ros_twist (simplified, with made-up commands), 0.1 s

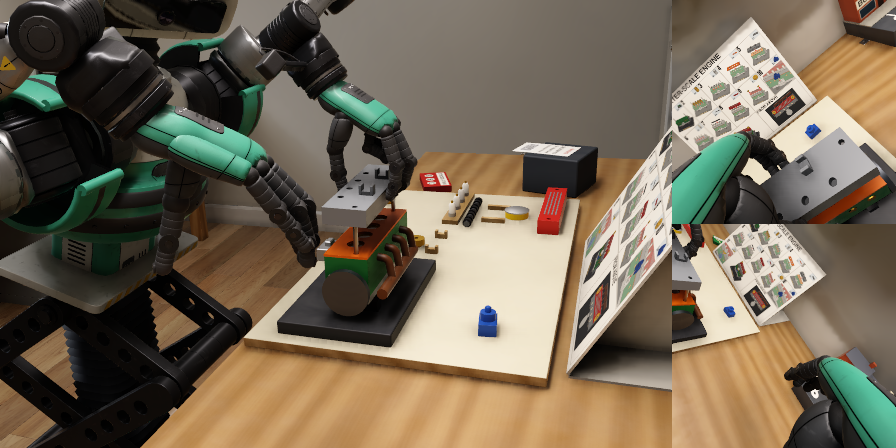R 458 -398 1027, 0 1 -100, 87 50 1, 96, tips 15 -12 123, 21 106 124, 4 106 125, -13 107 122, -28 104 102. L 455 -35 976, -2 1 -100, -100 0 2, 50, tips 16 -14 124, 23 -79 125, 6 -79 125, -10 -43 55, -22 -42 51. Base. Camera 759 -907 1256, -35 87 -34, 93 36 -6

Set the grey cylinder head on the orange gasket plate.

right_twist: {linear: {x: 0.000, y: 0.000, z: 0.000}, angular: {x: 0.00, y: 0.00, z: 0.00}}
right_gripper: {position: 0.096}
right_thumb: {thumb_x: 0.000, thumb_y: 0.000, thumb_z: 0.000}
right_index: {index_x: 0.000, index_y: 0.000, index_z: 0.000}
right_middle: {middle_x: 0.000, middle_y: 0.000, middle_z: 0.000}
right_ring: {ring_x: 0.000, ring_y: 0.000, ring_z: 0.000}
right_little: {little_x: 0.000, little_y: 0.000, little_z: 0.000}
left_twist: {linear: {x: -0.004, y: -0.004, z: -0.027}, angular: {x: 0.00, y: 0.00, z: 0.00}}
left_gripper: {position: 0.035}
left_thumb: {thumb_x: 0.000, thumb_y: 0.000, thumb_z: 0.000}
left_index: {index_x: 0.000, index_y: 0.000, index_z: 0.000}
left_middle: {middle_x: 0.000, middle_y: 0.000, middle_z: 0.000}
left_ring: {ring_x: 0.000, ring_y: 0.000, ring_z: 0.000}
left_little: {little_x: 0.000, little_y: 0.000, little_z: 0.000}
cmd_vel: {linear: {x: 0.000, y: 0.000}, angular: {z: 0.00}}
